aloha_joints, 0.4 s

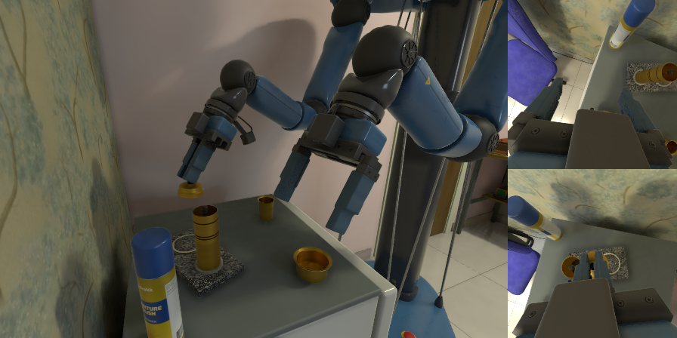R joints -8 28 88 -1 -78 2, 712 -129 196, 60 6 -80, 11 -99 0, 11. L joints -10 23 100 -2 -91 3, 650 119 207, 52 -6 -85, -12 -99 0, 94. Torso joints 654. Base. Camera 897 313 361, -59 -74 -32, -78 62 -1
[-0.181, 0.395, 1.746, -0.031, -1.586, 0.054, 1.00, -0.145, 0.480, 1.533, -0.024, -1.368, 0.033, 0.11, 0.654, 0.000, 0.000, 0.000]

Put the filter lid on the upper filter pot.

[-0.182, 0.395, 1.746, -0.032, -1.587, 0.054, 1.00, -0.230, 0.476, 1.518, -0.040, -1.334, 0.058, 0.00, 0.654, 0.000, 0.000, 0.000]
